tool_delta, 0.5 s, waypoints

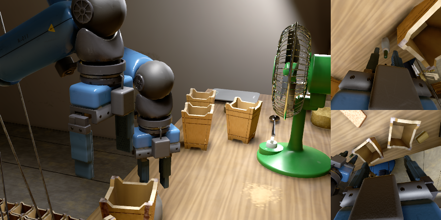R -91 256 521, 0 100 0, -47 0 -88, 94. L -20 396 680, 0 100 0, -93 0 -38, 35. Camera 1356, 0 32 95, 100 -1 0

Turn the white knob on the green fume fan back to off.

R500500500 L485466446506507485500
